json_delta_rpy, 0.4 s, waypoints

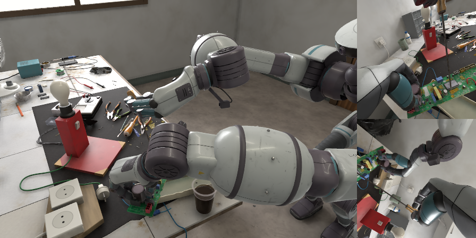R 980 -167 303, 47 -83 -29, 86 51 -6, 7, tips 22 41 153, 30 69 154, 6 69 154. L 1040 -70 95, -17 -15 -97, -73 68 2, 25, tips 19 -33 153, 29 -79 154, 6 -80 154. Camera 1165 380 603, -41 -74 -53, -86 50 -2

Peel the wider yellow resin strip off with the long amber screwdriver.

{"right": {"position": {"x": -1.1, "y": 0.3, "z": -1.6}, "grip": 0.00, "thumb": {"thumb_x": 4.9, "thumb_y": 30.1, "thumb_z": -12.0}, "index": {"index_x": -1.4, "index_y": -19.0, "index_z": -8.8}, "middle": {"middle_x": 0.7, "middle_y": -12.0, "middle_z": -6.2}}, "left": {"position": {"x": -0.3, "y": 0.3, "z": 1.0}, "rotation": {"roll": -0.2, "pitch": 0.2, "yaw": 0.0}, "grip": 0.09, "thumb": {"thumb_x": 4.0, "thumb_y": -31.2, "thumb_z": -10.1}, "index": {"index_x": -0.3, "index_y": 20.1, "index_z": -7.7}, "middle": {"middle_x": 0.7, "middle_y": 12.1, "middle_z": -4.2}}}
